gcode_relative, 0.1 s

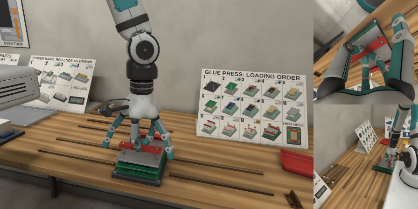R 222 -349 96, 0 0 -100, 100 -2 0, 15, tips 0 -18 146, 90 -29 145, 9 11 146, -9 11 146, -89 -29 145. Base. Camera -199 -474 361, 93 19 -32, 21 -98 4

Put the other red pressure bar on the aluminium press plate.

G91 G1 X-0.8 Y0.6 Z-1.7 A0.0 B0.0 C0.0 S0.0
